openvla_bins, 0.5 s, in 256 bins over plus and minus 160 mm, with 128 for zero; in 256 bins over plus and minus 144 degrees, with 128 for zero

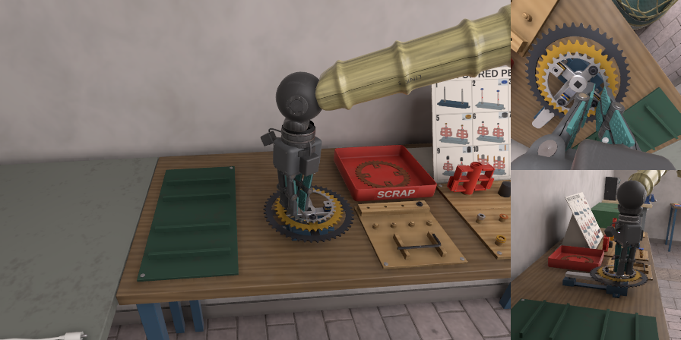R 82 65 744, 1 84 55, -85 30 -44, 15. Camera 558, -2 -84 -55

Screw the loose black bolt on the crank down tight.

133 122 137 128 85 100 34
